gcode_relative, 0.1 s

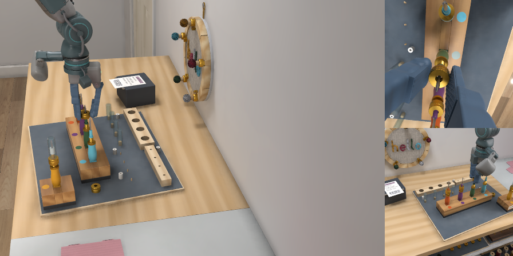R 464 206 162, -1 1 -100, -100 -8 1, 24. Base. Camera 625 -1000 822, 11 86 -51, 99 -10 4

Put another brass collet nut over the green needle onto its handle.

G91 G1 X0.7 Y-0.2 Z-4.9 A0.0 B0.0 C0.0 S0.0
